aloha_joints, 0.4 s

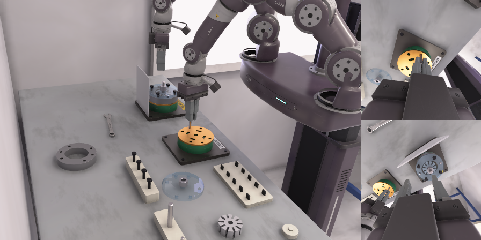R joints 33 16 19 111 0 33 -14, 348 -379 1053, 0 0 -100, -33 -94 0, 56. L joints -53 44 17 88 -1 32 -21, 322 -156 944, 0 2 -100, -97 -24 -1, 7. Torso joints 801. Base. Camera 839 833 1527, -38 -79 -47, -91 41 6
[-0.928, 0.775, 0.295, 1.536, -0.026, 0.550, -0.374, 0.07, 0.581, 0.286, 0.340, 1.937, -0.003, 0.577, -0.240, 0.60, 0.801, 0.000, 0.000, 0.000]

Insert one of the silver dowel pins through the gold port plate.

[-0.930, 0.783, 0.296, 1.530, -0.025, 0.545, -0.373, 0.00, 0.582, 0.287, 0.339, 1.936, -0.002, 0.577, -0.241, 0.60, 0.801, 0.000, 0.000, 0.000]
